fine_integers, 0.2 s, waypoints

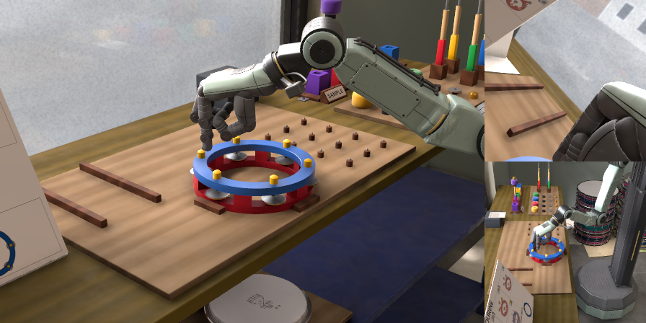R 599 335 884, 27 12 -96, 87 39 29, 0, tips 27 53 96, 23 59 149, 8 52 89, -13 48 80. Camera -97 1176 1320, 55 -74 -40, -80 -60 1
59918,33543,88434,16122,24743,3695,0,2746,5292,9637,2292,5867,14933,787,5231,8936,-1350,4837,7975

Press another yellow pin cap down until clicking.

56515,35839,88095,16126,24769,3646,0,2771,5315,9618,2290,5777,14936,779,5206,8953,-1348,4838,7966
